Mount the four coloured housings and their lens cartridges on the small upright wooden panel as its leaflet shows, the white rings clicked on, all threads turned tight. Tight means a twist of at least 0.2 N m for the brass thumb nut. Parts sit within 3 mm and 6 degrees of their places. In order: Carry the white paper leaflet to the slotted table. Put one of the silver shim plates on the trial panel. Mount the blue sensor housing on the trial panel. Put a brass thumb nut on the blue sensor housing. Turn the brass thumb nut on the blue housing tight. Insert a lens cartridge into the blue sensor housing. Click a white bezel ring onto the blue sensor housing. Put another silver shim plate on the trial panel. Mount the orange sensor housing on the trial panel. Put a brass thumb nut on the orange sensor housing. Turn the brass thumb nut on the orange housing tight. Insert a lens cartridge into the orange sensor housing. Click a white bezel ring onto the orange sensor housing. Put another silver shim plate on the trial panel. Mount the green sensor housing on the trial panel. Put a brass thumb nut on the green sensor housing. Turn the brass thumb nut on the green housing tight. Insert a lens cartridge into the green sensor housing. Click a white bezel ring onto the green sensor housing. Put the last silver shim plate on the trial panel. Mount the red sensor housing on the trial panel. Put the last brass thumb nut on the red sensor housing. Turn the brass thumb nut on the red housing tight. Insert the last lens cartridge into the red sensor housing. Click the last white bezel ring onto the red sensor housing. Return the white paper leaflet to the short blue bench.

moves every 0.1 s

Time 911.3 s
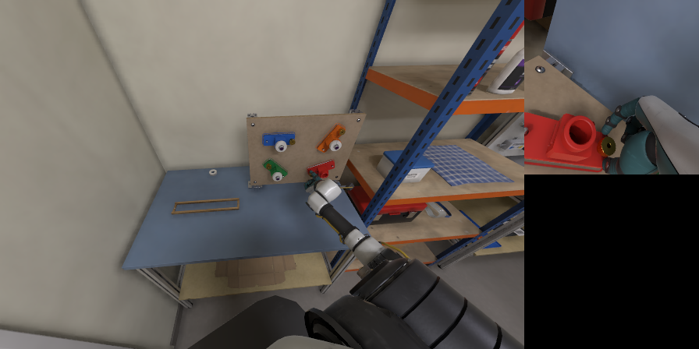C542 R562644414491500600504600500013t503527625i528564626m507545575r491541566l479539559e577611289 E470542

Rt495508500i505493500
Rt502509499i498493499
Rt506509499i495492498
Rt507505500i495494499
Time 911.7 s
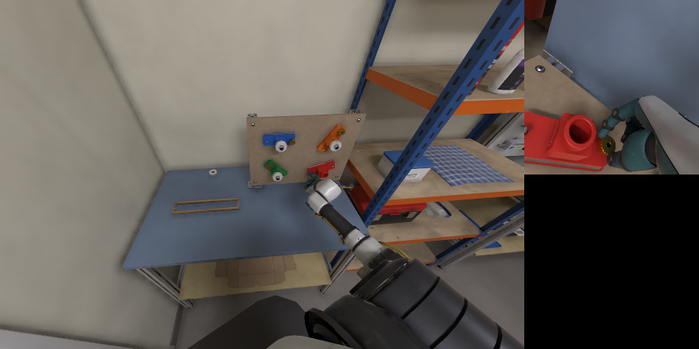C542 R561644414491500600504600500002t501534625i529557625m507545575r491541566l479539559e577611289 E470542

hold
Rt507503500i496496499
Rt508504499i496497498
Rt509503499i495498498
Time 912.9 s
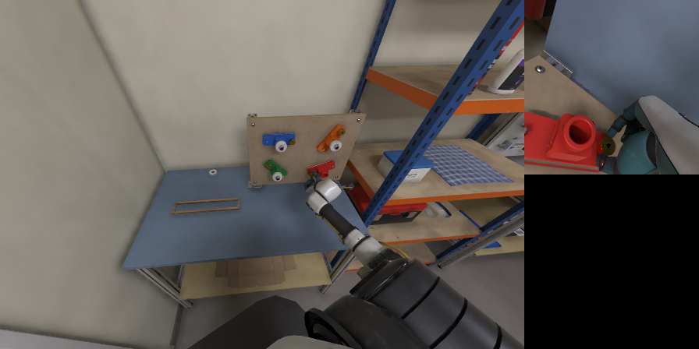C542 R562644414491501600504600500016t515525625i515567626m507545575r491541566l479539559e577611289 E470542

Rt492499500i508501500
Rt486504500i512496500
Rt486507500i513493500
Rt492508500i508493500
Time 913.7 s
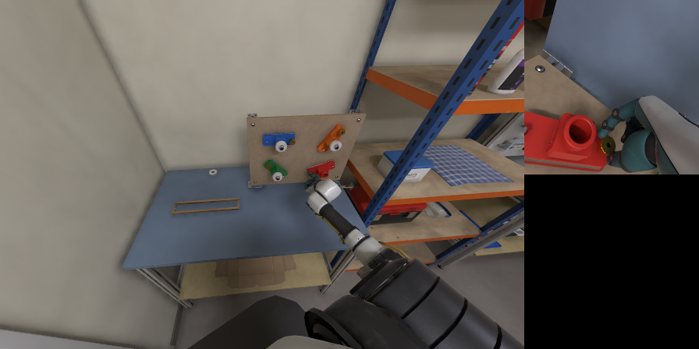C542 R561644414491500600504600500002t502534625i528557625m507545575r491541566l479539559e577611289 E470542

Ri496496499
Rt507503500i495497499
Rt509503499i495497498
Rt510503499i494497498
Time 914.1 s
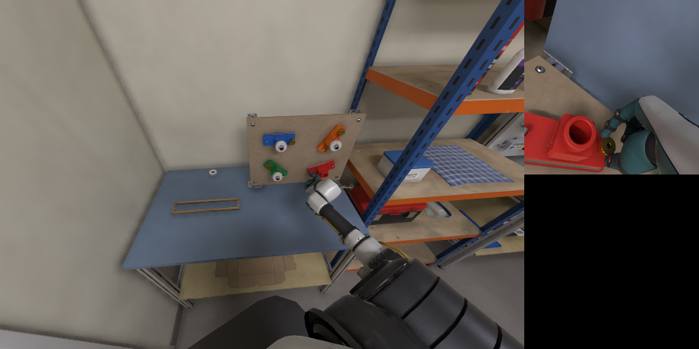C542 R562644414491501600504600500007t504531625i524560626m507545575r491541566l479539559e577611289 E470542

Rt510504499i494497498
Rt510506499i494496499
Rt510507498i496495498
Ri497494498
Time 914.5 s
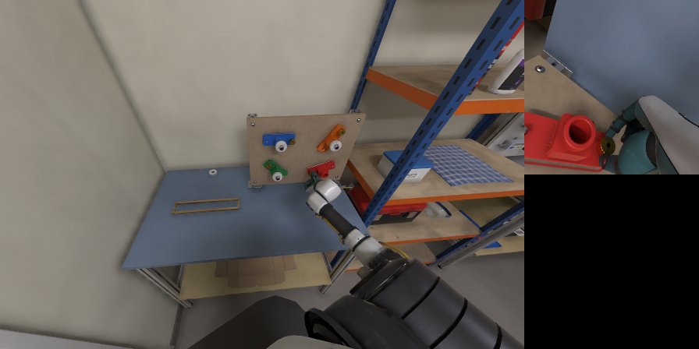C542 R561644414491500600504600500011t513528625i517563626m507545575r491541566l479539559e577611289 E470542

Rt504499500i498502500
Rt502496500i499505500
Rt500496500i501505500
Rt495498500i505502500
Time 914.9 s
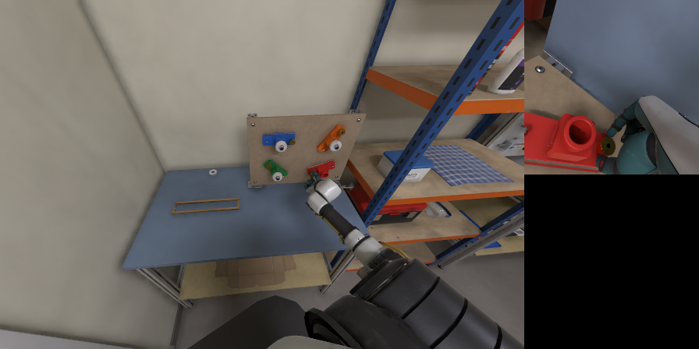C542 R562644414491501600504600500017t515524625i516568626m507545575r491541566l479539559e577611289 E470542

Rt489502500i511498500
Rt486506500i514494500
Rt489508500i510493500
Rt496508499i504493499
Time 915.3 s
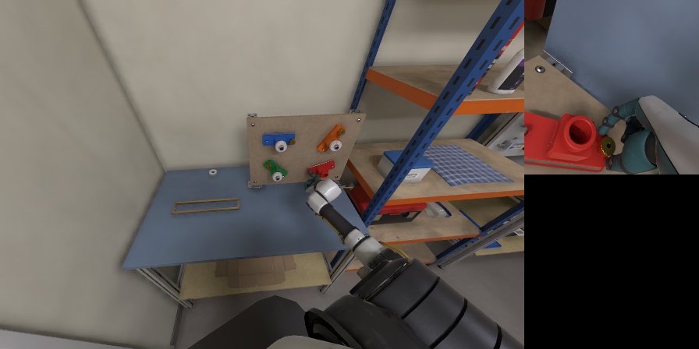C542 R561644414491500600504600500008t499530625i531562626m507545575r491541566l479539559e577611289 E470542

Rt503509500i498492499
Rt506508499i495492498
Rt507505500
hold
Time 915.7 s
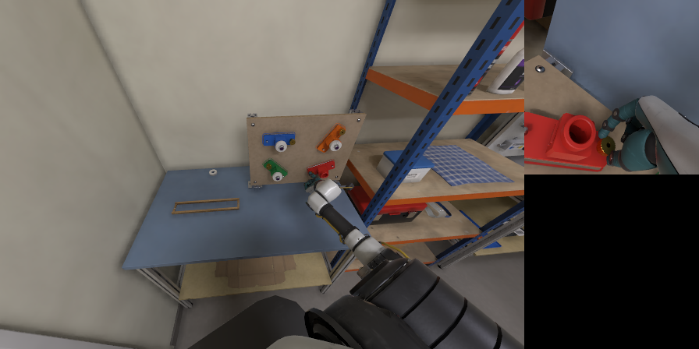C542 R561644414491500600504600500002t502534625i528557625m507545575r491541566l479539559e577611289 E470542

Rt506504500i497496499
Rt507504500i497497499
Ri496497499
Rt508504499i496497498
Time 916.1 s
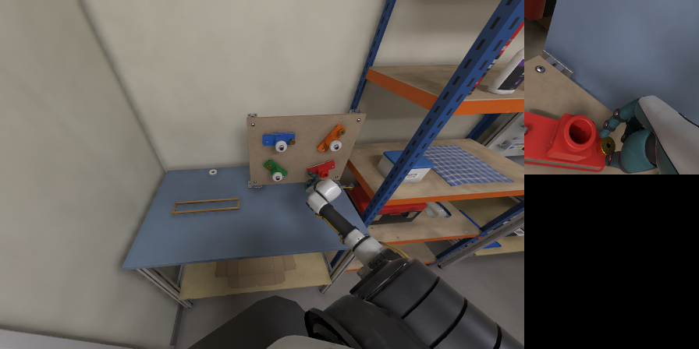C542 R562644414491500600504600500005t503532625i526559626m507545575r491541566l479539559e577611289 E470542

Ri496497498
Rt508505499
Rt507505499i497496499
Rt502499500i499501500
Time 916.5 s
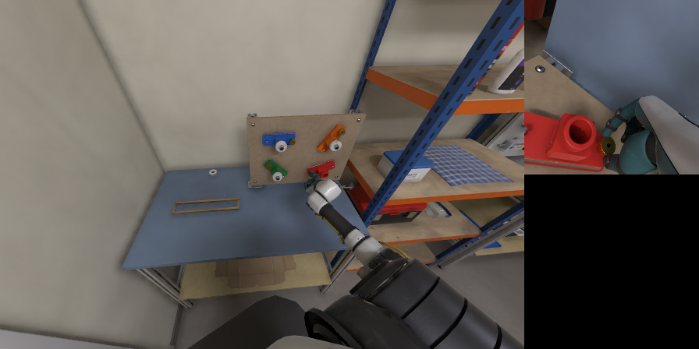C542 R561644414491500600504600500008t506530625i523561626m507545575r491541566l479539559e577611289 E470542

Rt500497500i501504500
Rt499496500i502504500
Rt497498500i503503500
R499498500t496501500i505499500
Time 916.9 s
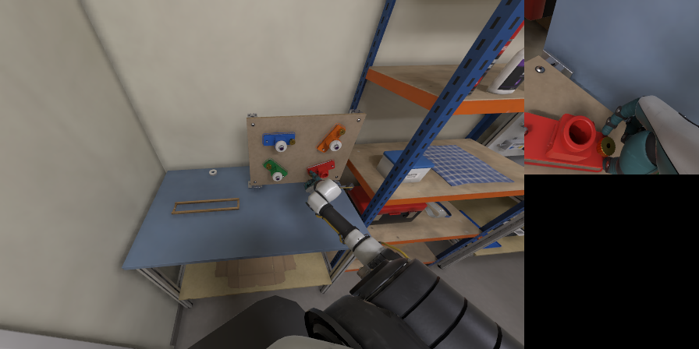C542 R561644414491500600504600500014t504526625i525565626m507545575r491541566l479539559e577611289 E470542

Rt494504500i506497500
Rt494505500i505496500
Rt498505500i502495500
Rt503507500i498494499
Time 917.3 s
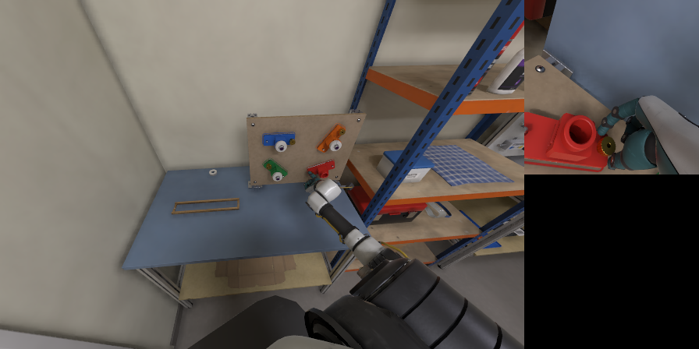C542 R561644414491500600504600500006t499532625i531560626m507545575r491541566l479539559e577611289 E470542

Rt506508500i495492499
Rt506508499i495493498
Rt506504500i497496499
Rt506504500
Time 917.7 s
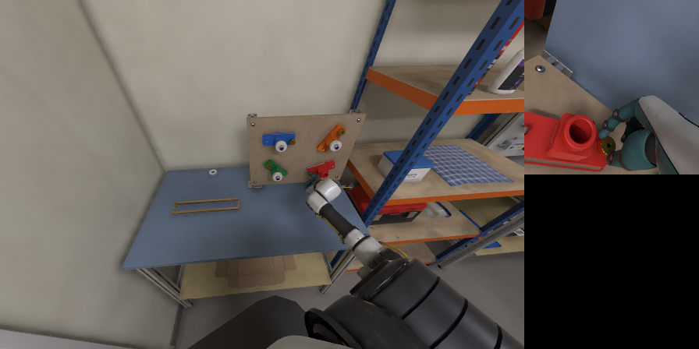C542 R561644414491500600504600500002t501534625i528557625m507545575r491541566l479539559e577611289 E470542

hold
Ri498496499
Rt506504500
Ri497496499
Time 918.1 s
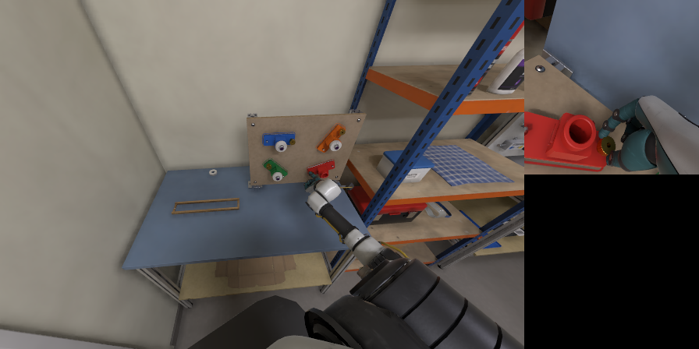C542 R561644414491500600504600500003t502533625i527558626m507545575r491541566l479539559e577611289 E470542

hold
hold
Ri498496498
Rt503504499i500497498
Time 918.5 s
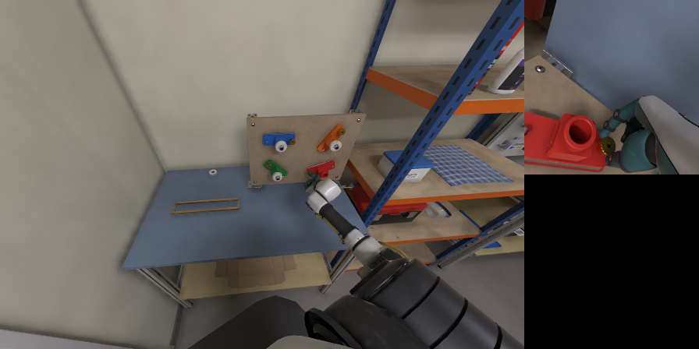C542 R561644414491501600504600500004t503533625i526558626m507545575r491541566l479539559e577611289 E470542

Rt499500499i502501499
Rt497497500i504504500
Rt499496500i501505500
Rt505494500i496506500
